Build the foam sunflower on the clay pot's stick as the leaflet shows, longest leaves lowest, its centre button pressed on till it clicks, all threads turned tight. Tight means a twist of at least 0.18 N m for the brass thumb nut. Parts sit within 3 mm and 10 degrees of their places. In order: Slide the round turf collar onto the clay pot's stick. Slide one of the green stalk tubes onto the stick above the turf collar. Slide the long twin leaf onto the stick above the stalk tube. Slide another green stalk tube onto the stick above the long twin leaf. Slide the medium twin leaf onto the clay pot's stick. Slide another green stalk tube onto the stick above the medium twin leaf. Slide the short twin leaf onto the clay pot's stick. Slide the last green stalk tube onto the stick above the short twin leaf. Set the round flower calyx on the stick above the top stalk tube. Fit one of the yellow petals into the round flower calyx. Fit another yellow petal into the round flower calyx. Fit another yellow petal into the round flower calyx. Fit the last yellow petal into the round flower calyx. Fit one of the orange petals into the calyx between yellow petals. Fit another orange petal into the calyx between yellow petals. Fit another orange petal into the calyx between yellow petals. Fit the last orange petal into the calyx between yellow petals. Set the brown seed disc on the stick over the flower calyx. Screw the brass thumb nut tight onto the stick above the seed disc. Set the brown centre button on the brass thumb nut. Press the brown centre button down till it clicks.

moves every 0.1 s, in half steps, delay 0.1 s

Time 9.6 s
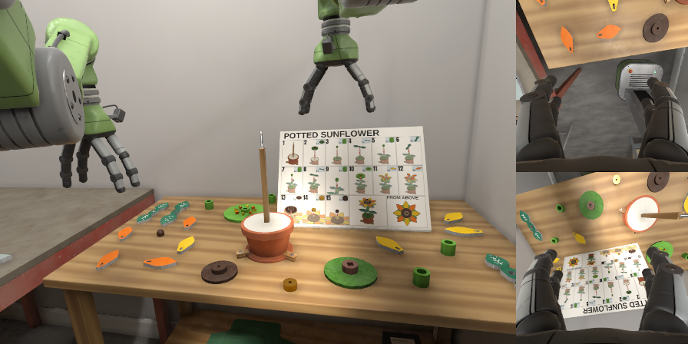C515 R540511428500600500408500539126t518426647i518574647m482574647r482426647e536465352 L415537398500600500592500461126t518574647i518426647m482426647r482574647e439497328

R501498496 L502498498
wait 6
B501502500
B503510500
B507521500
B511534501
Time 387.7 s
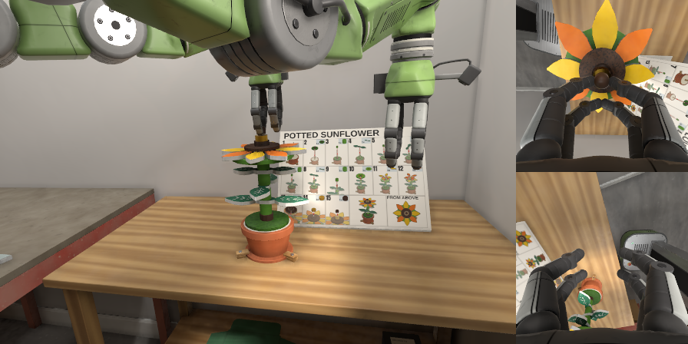C515 R557529378500600500452500412049t518467647i518532647m482532646r482468647e501483327 L502520429500600500522500598017t519516645i518483647m482494643r482506642e439471386

Lt500501500i500499499m500499499r500501499
Lt500505500i500496499m500493501r500507501
L497496499t500508501i500494500m500488503r500512503
L497488499t500506501i500495500m500488503r500513503
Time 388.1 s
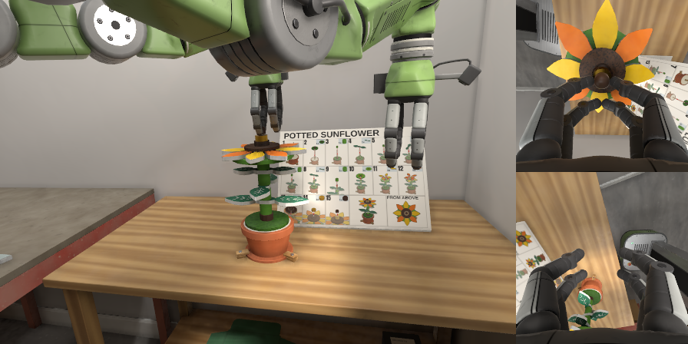C515 R557529378500600500452500412049t518467647i518532647m482532646r482468647e501483327 L502520429500600500522500598022t519519645i518481646m482491642r482508642e439471386

L497478499t500502501i500498501m500490503r500510503
L495472499r500506502
L495472499m500496501r500504501
L495482499
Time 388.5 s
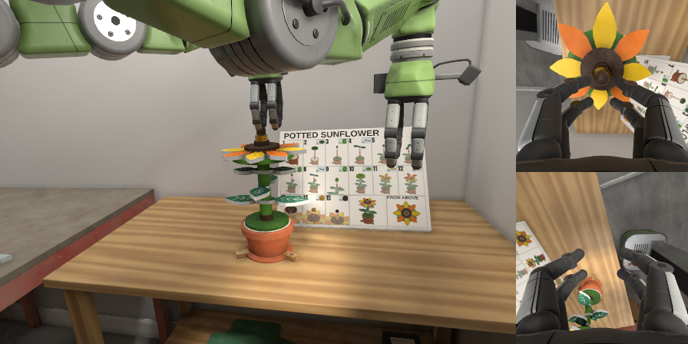C515 R557529378500600500452500412049t518467647i518532647m482532646r482468647e501483327 L502517429500600500522500598032t519524646i518476647m482478646r482522646e439470386

L497492499
L497498499
hold
Lt500498500i500503500m500502500r500498500
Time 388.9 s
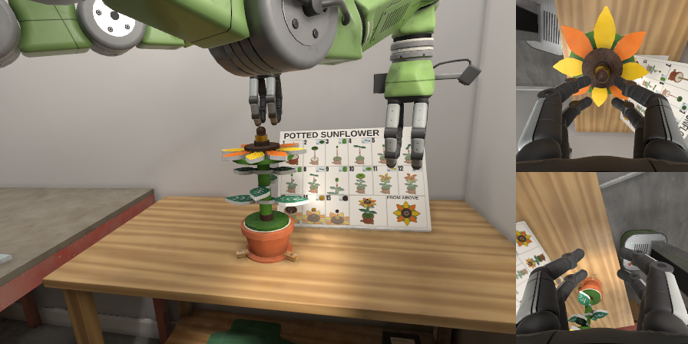C515 R557529378500600500452500412049t518467647i518532647m482532646r482468647e501483327 L502515429500600500522500598031t519524646i518476647m482476646r482524646e439468386

Lt500496500i500505500m500504500r500496500
Lt500496500i500505499m500504500
Lt500496500i500506499m500504500r500496500
Lt500496500i500505500m500504500r500496500
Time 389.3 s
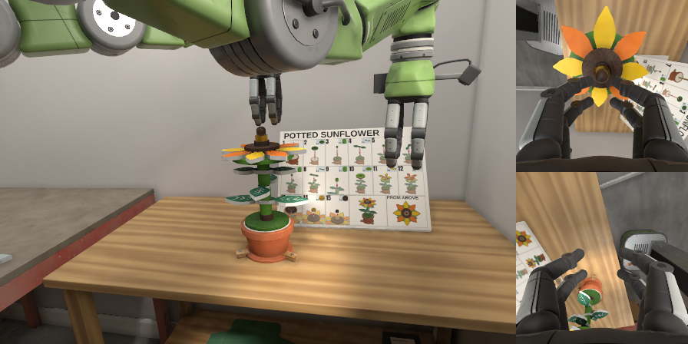C515 R557529378500600500452500412049t518467647i518532647m482532646r482468647e501483327 L502515429500600500522500598023t519520646i518481646m482480646r482520646e439468386

Lt500496500m500504500r500496500
Lt500496500i500504500m500504500r500496500
Lt500496500i500505500m500504500r500496500
Lt500496500i500505500m500504500r500496500
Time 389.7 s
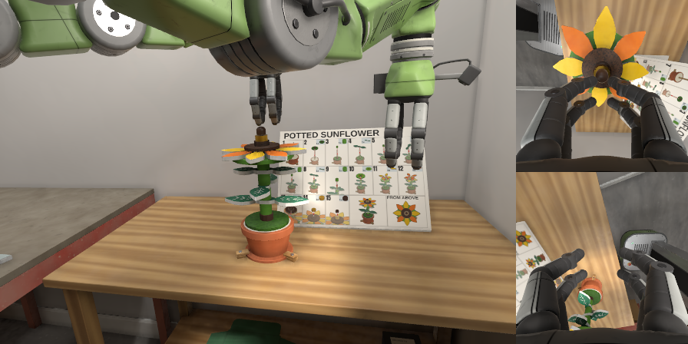C515 R557530378500600500452500412049t518467647i518532647m482532646r482468647e501483327 L502515429500600500522500598013t519515646i518486646m482484646r482516646e439468386

Lt500496500m500504500r500496500
Lt500496500m500504500r500496500
Lt500497499i500506498m500505498r500495498
L497500499t500488495i500519491m500518492r500482492
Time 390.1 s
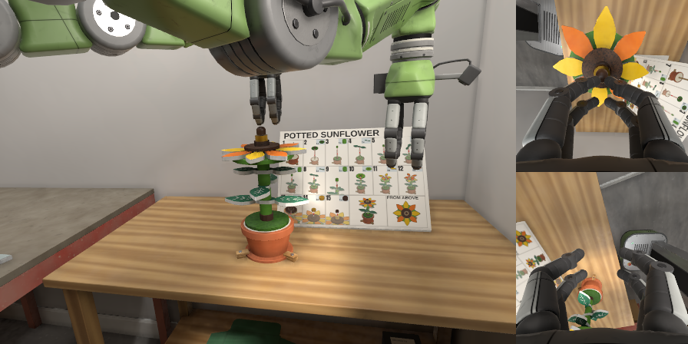C515 R557529378500600500452500412049t518467647i518532647m482532646r482468647e501483327 L502515429500600500522500598004t519510646i518490646m482489646r482511646e439468386

L497506499t500498499i500503499m500503499r500497499
L497512499t500492497i500511495m500511496r500489496
L496514498t500502501i500495502m500497502r500503502
L496510498m500497502r500503502
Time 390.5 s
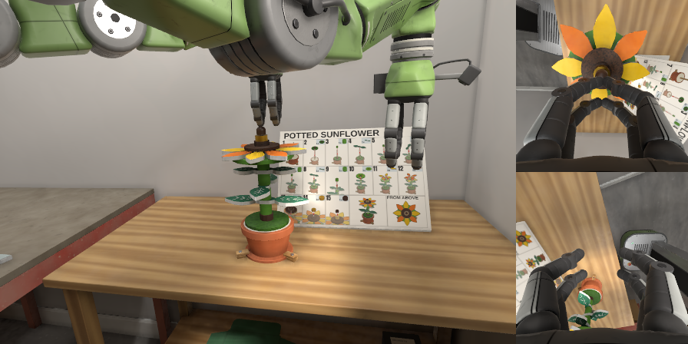C515 R557529378500600500452500412049t518467647i518532647m482532646r482468647e501483327 L502516429500600500522500598000t519507645i518495644m482494645r482506645e439469386

L496512498i500495502
L496514500i500495503
L496516500i500495503
L496520500i500493504
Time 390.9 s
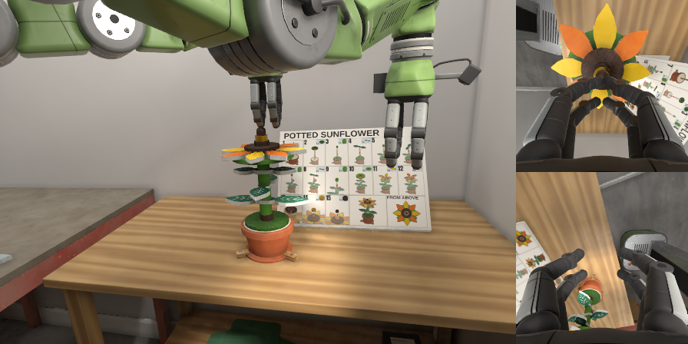C515 R557529377500600500452500412049t518467647i518532647m482532646r482468647e501483327 L502517428500600501522499598000t519509646i518495644m482491646r482509646e439470386

hold
Li500491505
Li500490506
Li500489507
Li500488507
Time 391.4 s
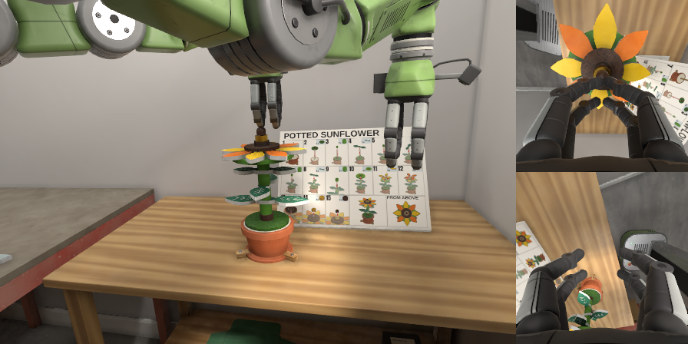C515 R557529377500600500452500412049t518467647i518532647m482532646r482468647e501483328 L502517428500600501522499598000t519510646i518495643m482491646r482509646e439470386

L496510500i500487507
L496504500i500486508
L497496499i500485507
L495492496i500485506
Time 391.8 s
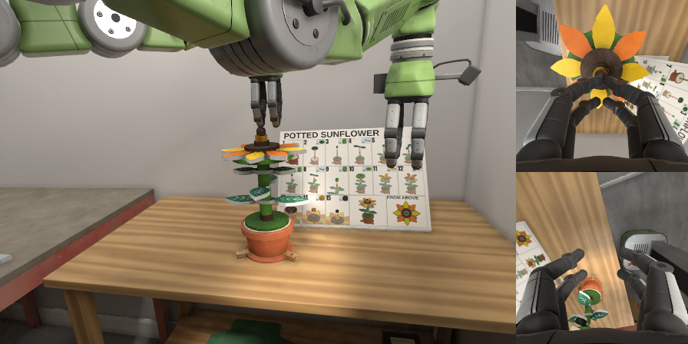C515 R557530378500600500452500412049t518467647i518532647m482532646r482468647e501483328 L502516429500600501522499598001t519510646i518493646m482491646r482509646e439469387

L494494494i500487505
Li500503498
L496496498i500509496
Li500510495
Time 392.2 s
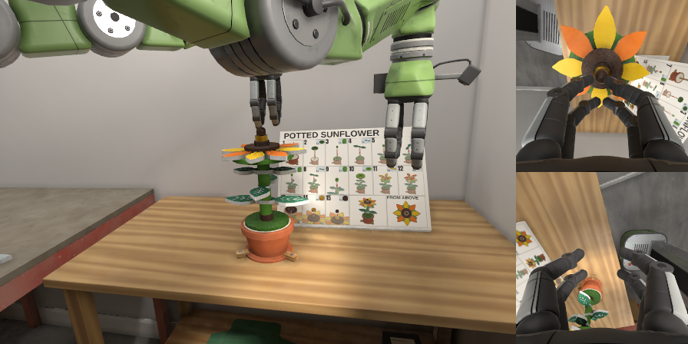C515 R557529378500600500452500412049t518467647i518532647m482532646r482468647e501483327 L502515429500600500522500598011t519510646i518482650m482491646r482509646e439469386

Lt500503500i500503497m500496500r500504500
Lt500509500i500494499m500491500r500509500
Lt500514500i500487500m500486500r500514500
Lt500516500i500483500m500483500r500517500
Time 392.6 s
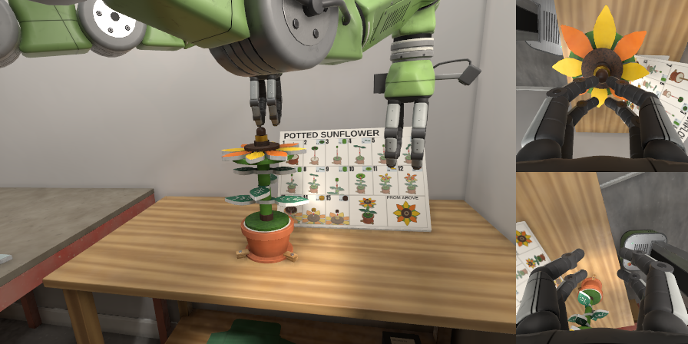C515 R557530378500600500452500412049t518467647i518532647m482532646r482468647e501483327 L502516429500600500522500598014t519515646i518486646m482486646r482514646e439469386

Lt500512500i500487500m500486500r500513500
Lr500508500
L497496499
L497480499m500499500
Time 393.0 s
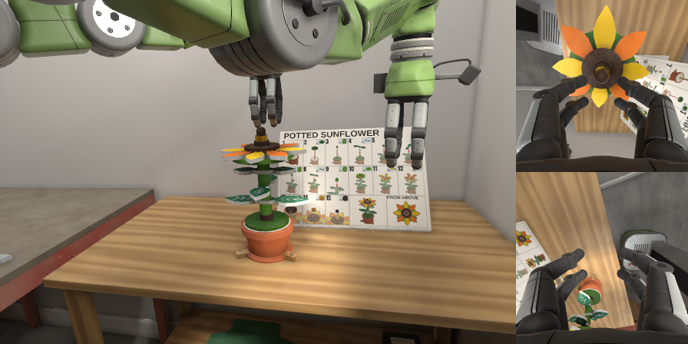C515 R557529378500600500452500412049t518467647i518532647m482532646r482468647e501483327 L502515429500600500522500598042t519530646i518471647m482471646r482529646e439469386

L498466497500502500500
L503464485500514500500
L508478470500528500500
L512504453500544500500
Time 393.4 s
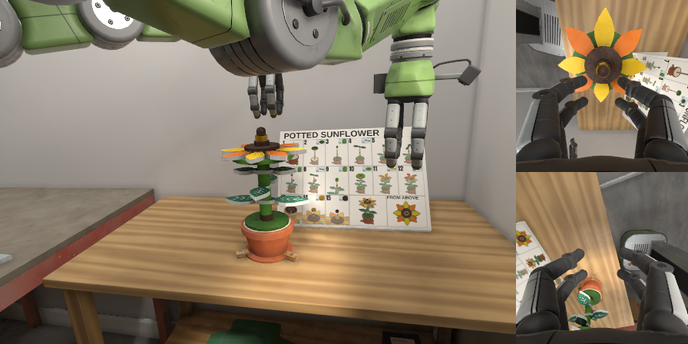C515 R557530378500600500452500412049t518467647i518532647m482532646r482468647e501483327 L502510427500600500528500596043t519530646i518470647m482470646r482530646e439466386

L514528445500552500500e506536478
L515542443500556500500
L518544443500558500500
L517538446500554500500
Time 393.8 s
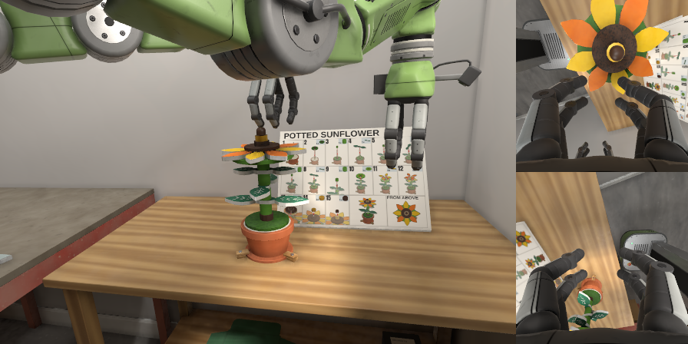C515 R557530377500600500452500412049t518467647i518532647m482532646r482468647e501484327 L506516416500600501561499579043t519530646i518470647m482470646r482530646e440471381

L513538451498548501500
L510528462499538498500
L505520474499526498500
hold
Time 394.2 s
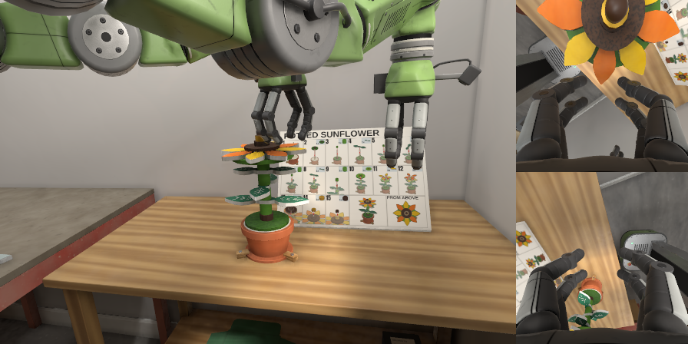C515 R557529378500600500452500412049t518467647i518532647m482532646r482468647e501484327 L509522407500600500583500556043t519530646i518470647m482470646r482530646e440477377

L497502495500504500500
L499498498
hold
L497500499
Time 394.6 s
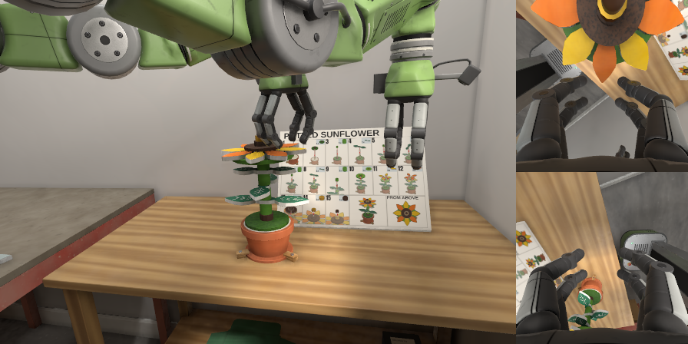C515 R557529378500600500452500412049t518467647i518532647m482532646r482468647e501484327 L510523406500600500585500553043t519530646i518470647m482470646r482530646e440478376

L497510499
L497520499
L497526499
L498528501
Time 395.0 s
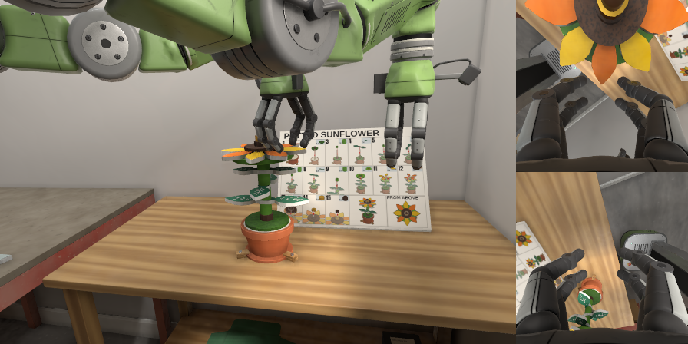C515 R557529378500600500452500412049t518467647i518532647m482532646r482468647e501484327 L510526406500600500585500553043t519530646i518470647m482470646r482530646e440479376

L498528501
L498524501
L499514498
L500504500
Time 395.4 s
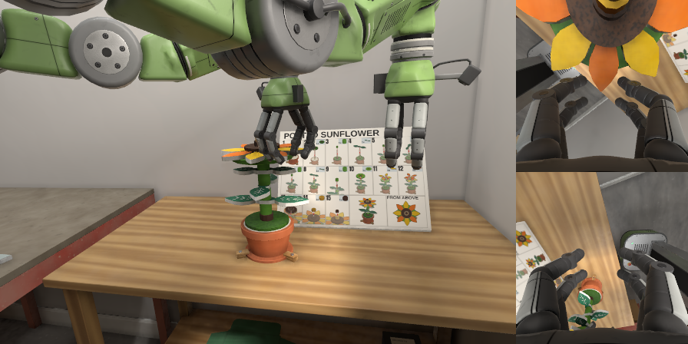C515 R557530378500600500452500412049t518467647i518532647m482532646r482468647e501484327 L510532406500600500585500553043t519530646i518470647m482470646r482530646e440482376

L501500502
L502498503
L504498502
L503498501
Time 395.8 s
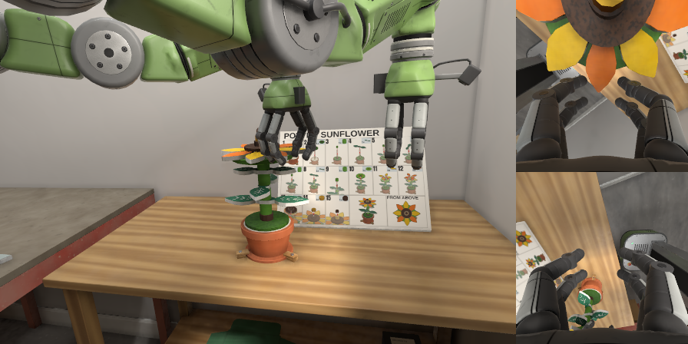C515 R557529378500600500452500412049t518467647i518532647m482532646r482468647e501484327 L511532407500600500585500553043t519530646i518470647m482470646r482530646e441482377

L501500502
L501498502
L501498502
L501498502
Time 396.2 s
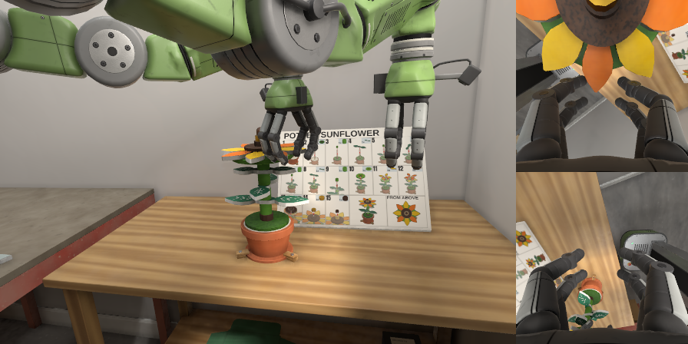C515 R557529378500600500452500412049t518467647i518532647m482532646r482468647e501484327 L512532407500600500585500553043t519530646i518470647m482470646r482530646e442482377

L501498502
L501498502
L501498502
L501498502
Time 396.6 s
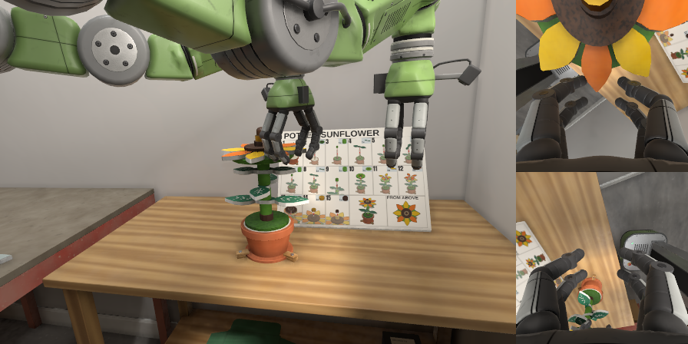C515 R557529378500600500452500412049t518467647i518532647m482532646r482468647e501484327 L513532408500600500585500553043t519530646i518470647m482470646r482530646e443482378

L497494499
L492490495
L490482494
L490478494
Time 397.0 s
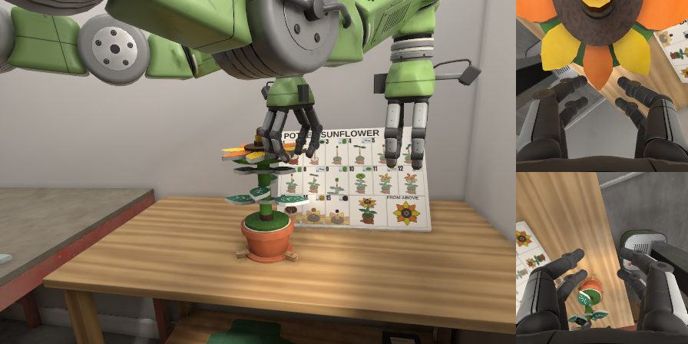C515 R557530378500600500452500412049t518467647i518532647m482532646r482468647e501484327 L513531408500600500585500553043t519530646i518470647m482470646r482530646e443481378

hold
L496494498
hold
L497498499
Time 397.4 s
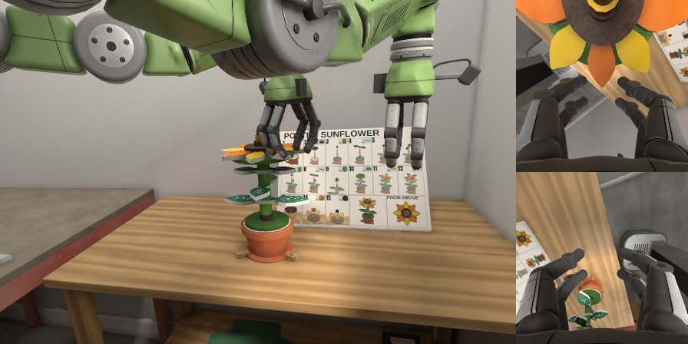C515 R557529378500600500452500412049t518467647i518532647m482532646r482468647e501484327 L512529407500600500585500553043t519530646i518470647m482470646r482530646e442480377

L497496499
L497482499
L498466501499496498500
L505462509499484498500
L512470521500468500500
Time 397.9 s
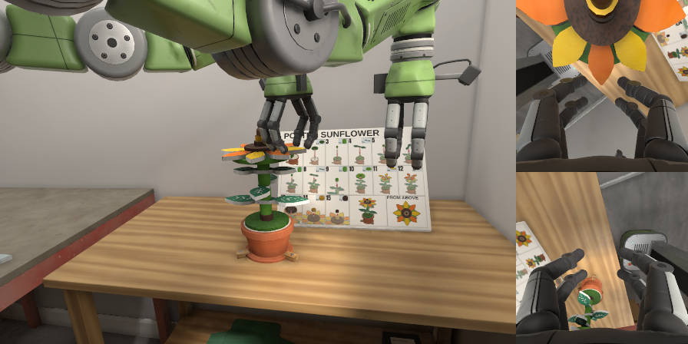C515 R557529378500600500452500412049t518467647i518532647m482532646r482468647e501484327 L512525407500600500584500554043t519530646i518470647m482470646r482530646e442479377

L519484528500454500500
L522498533500446500500
L523504535500444500500
L523504535500446500500
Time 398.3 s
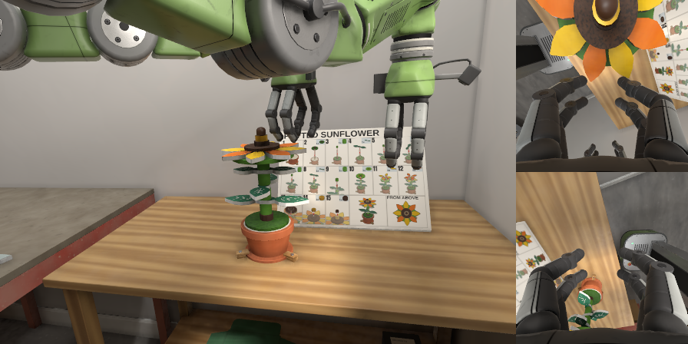C515 R557530378500600500452500412049t518467647i518532647m482532646r482468647e501484327 L516522413500600500565500576043t519530646i518470647m482470646r482530646e447473381

L521502532502448499500
L519502528502454499500
L514502520501464497500
L508500514501476497500
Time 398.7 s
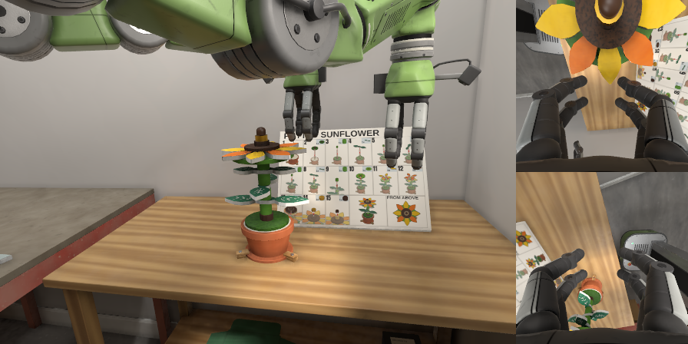C515 R557530378500600500452500412049t518467647i518532647m482532646r482468647e501484327 L521523420499600500533500594043t519530646i518470647m482470646r482530646e452468385

L502498508502488499500
L499498503
hold
hold
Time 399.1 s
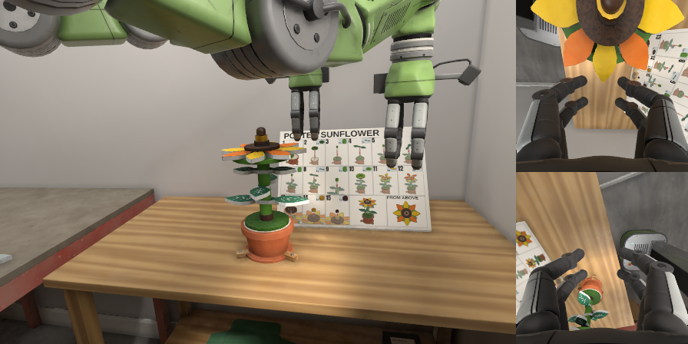C515 R557529378500600500452500412049t518467647i518532647m482532646r482468647e501484327 L523523422500600500522500598043t519530646i518470647m482470646r482530646e454466387

L497508499
L496520500
L496528500
L497528502499500498500
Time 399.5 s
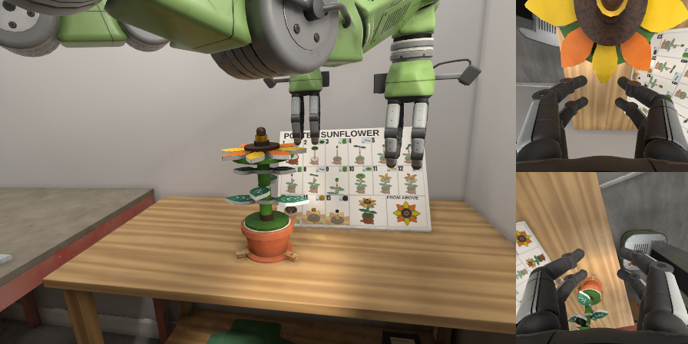C515 R557529378500600500452500412049t518467647i518532647m482532646r482468647e501484327 L523526422500600500522500597043t519530646i518470647m482470646r482530646e454467387

L497528502
L497524502
L497514502
L499502503
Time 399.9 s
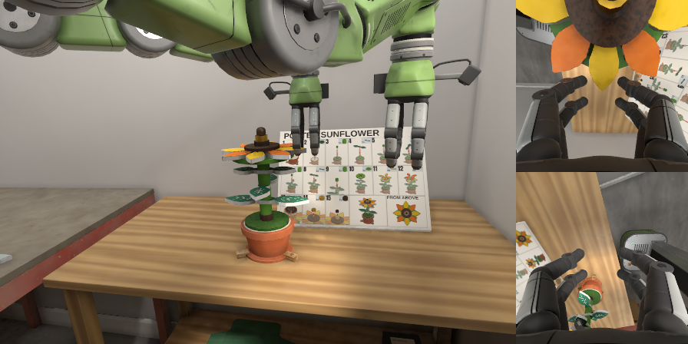C515 R557530378500600500452500412049t518467647i518532647m482532646r482468647e501484327 L523532423500600500522500597043t519530646i518470647m482470646r482530646e454470387

L499498505
hold
L498498504
L499498505
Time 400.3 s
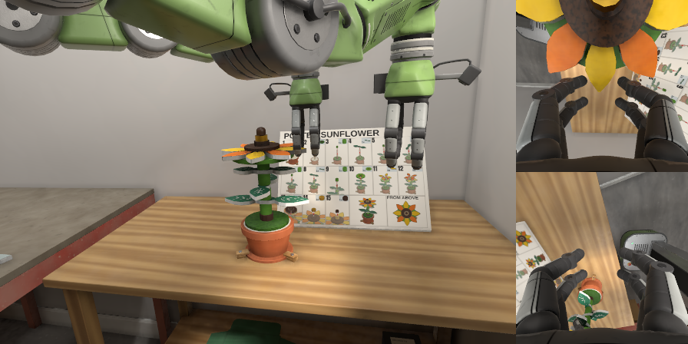C515 R557530378500600500452500412049t518467647i518532647m482532646r482468647e501484327 L523532424500600500522500598043t519530646i518470647m482470646r482530646e454470388

L499498505
L498498504
L498498504
L498498504
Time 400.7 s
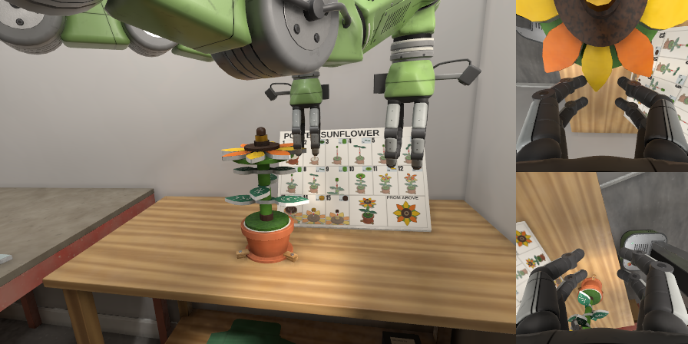C515 R557530378500600500452500412049t518467647i518532647m482532646r482468647e501484327 L523532425500600500522500597043t519530646i518470647m482470646r482530646e455469389

L499498505
L498498504
L497494499
L496488493
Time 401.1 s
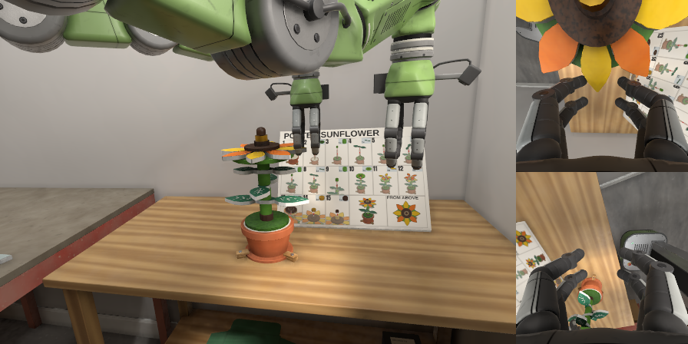C515 R557530378500600500452500412049t518467647i518532647m482532646r482468647e501484327 L524532426500600500522500598043t519530646i518470647m482470646r482530646e455469389

L494482490
L494480490
L496486493
L496492498
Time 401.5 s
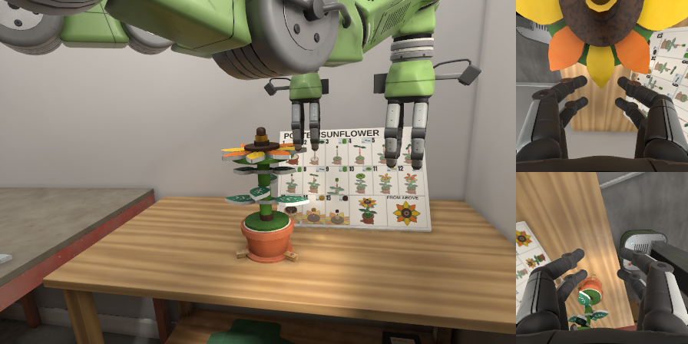C515 R557529378500600500452500412049t518467647i518532647m482532646r482468647e501484327 L523529424501600500522500597043t519530646i518470647m482470646r482530646e454468388

hold
hold
L497482499
L496466500500496500500
